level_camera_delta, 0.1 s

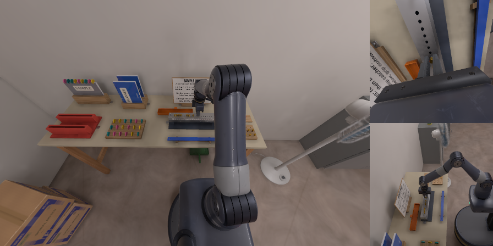R 91 627 570, 0 100 0, -1 0 -100, 10. Base. Head 0 52. Camera 723, 0 79 62, 100 0 0

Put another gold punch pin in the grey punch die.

R499506500500500500490 B500500500 E499500
